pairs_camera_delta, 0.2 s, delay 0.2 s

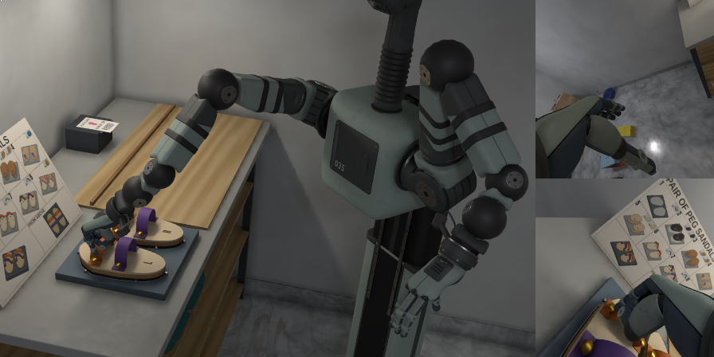R -400 170 1645, -9 86 49, -98 -17 13, 0, tips 17 37 68, 15 41 105, 5 36 62, -8 34 56. L 253 233 1199, -9 87 49, 82 -21 53, 81, tips 13 10 103, 18 -89 104, 3 -90 105, -11 -90 102. Base. Camera 1051, 9 -87 -48

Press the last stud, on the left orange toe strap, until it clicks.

R: position x=-3 y=+16 z=+9 rotation rx=-1.5 ry=-0.2 rz=+0.1 thumb thumb_x=+1 thumb_y=+1 thumb_z=+1 index index_x=+0 index_y=+0 index_z=+0 middle middle_x=+0 middle_y=+0 middle_z=+1 ring ring_x=+0 ring_y=+0 ring_z=+0 | L: position x=+1 y=+2 z=-1 rotation rx=+0.1 ry=+0.0 rz=+0.0 | base forward=+0 left=+0 turn_left=+0.0
